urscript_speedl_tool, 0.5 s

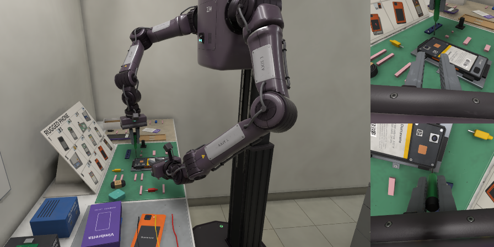R -233 449 1012, 0 100 -1, -91 0 -42, 14. L -128 472 859, -58 21 78, 80 0 60, 20. Base. Camera 562, 0 34 94, 100 0 0

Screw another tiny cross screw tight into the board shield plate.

speedl(in_tool([0.001, 0.001, 0.017, 0.00, -0.01, -0.06]), a=5) # right
rq_move(255) # right
speedl(in_tool([0.000, 0.000, 0.000, 0.00, 0.00, 0.00]), a=5) # left
rq_move(209) # left
set_base([0.000, 0.000, 0.000])
